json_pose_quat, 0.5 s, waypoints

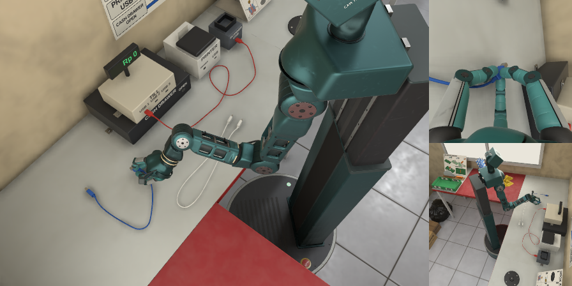R 546 -65 835, 73 -27 -63, 0 -92 39, 7, tips 0 -14 152, 7 4 150, -12 7 152. Base. Camera 306 487 1918, -2 -50 -87, -100 9 -3
{"arm": {"position": [0.546, -0.065, 0.835], "rotation": [0.182, 0.900, 0.078, 0.388], "gripper": 0.007, "thumb": [0.000, -0.014, 0.152], "index": [0.007, 0.004, 0.150], "middle": [-0.012, 0.007, 0.152]}, "base": [0.000, 0.000, 0.000]}

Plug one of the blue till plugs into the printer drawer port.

{"arm": {"position": [0.582, -0.079, 0.820], "rotation": [0.159, 0.891, 0.134, 0.404], "gripper": 0.000, "thumb": [-0.001, -0.002, 0.145], "index": [0.005, 0.003, 0.150], "middle": [0.000, -0.005, 0.142]}}
